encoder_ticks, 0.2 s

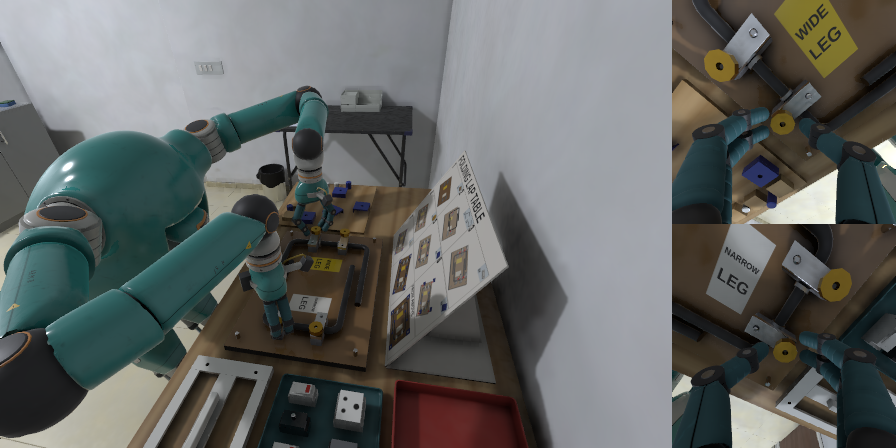R joints 104 76 -62 124 98 -92 127, 434 -189 61, 0 1 -100, 59 -81 -1, 33, tips 0 -26 145, 12 25 146, -12 25 146. L joints 121 67 -80 122 -79 85 -56, 430 128 61, 0 0 -100, -73 -69 0, 33, tips 0 25 146, 12 -24 146, -12 -24 147. Torso joints 350. Base. Camera 647 -591 563, -18 82 -55, 98 19 -4
3235,2912,1347,3457,3159,996,3491,33,0,-26,145,12,25,146,-12,25,146,3428,2815,1139,3433,1144,3011,1414,33,0,25,146,12,-24,146,-12,-24,147,350,0,0,2048

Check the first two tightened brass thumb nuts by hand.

3257,2911,1362,3443,3185,973,3476,34,0,-26,145,12,25,146,-12,25,147,3445,2819,1154,3422,1170,3032,1404,33,0,26,146,12,-25,147,-12,-24,146,350,0,0,2048
